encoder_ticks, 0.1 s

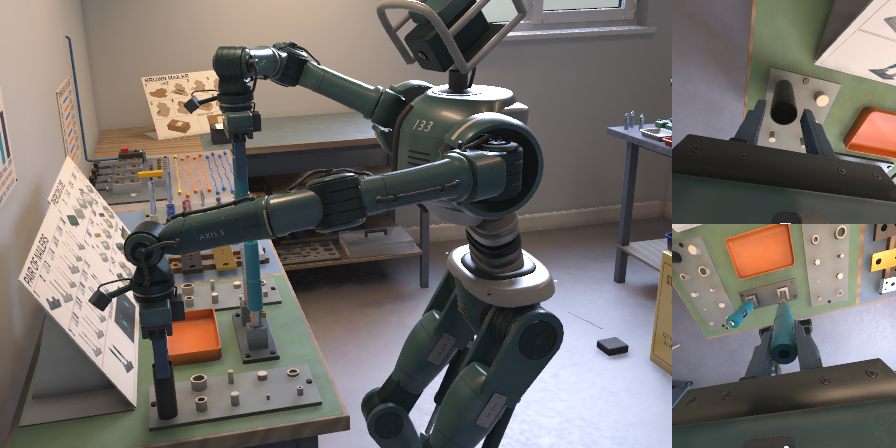R joints 116 20 -95 85 -66 96 -115, 461 -53 1122, 0 -1 -100, 1 -100 1, 27. L joints 90 19 -111 36 107 -78 16, 637 255 888, 0 0 -100, 1 -100 0, 46. Torso joints 385. Base. Camera 581 1391 1498, -20 -92 -33, -98 22 -3
3369,2270,968,3011,1293,3145,737,27,3072,2267,786,2460,3269,1160,2228,46,385,0,0,2048

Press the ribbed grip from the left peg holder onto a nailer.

3359,2274,964,3023,1285,3134,741,0,3040,2256,793,2436,3259,1180,2219,46,385,0,0,2048
